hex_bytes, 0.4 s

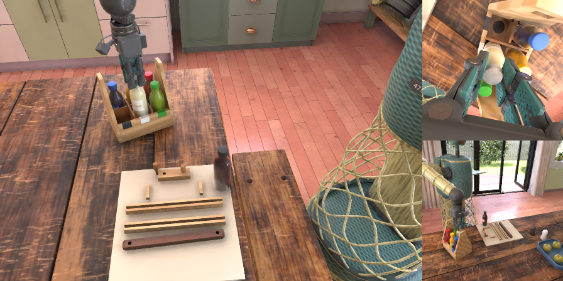R -222 546 787, 0 100 0, -46 0 89, 24. Camera 741, 0 71 70, 100 0 0

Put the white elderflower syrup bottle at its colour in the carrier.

80580A9AA800800800D1E
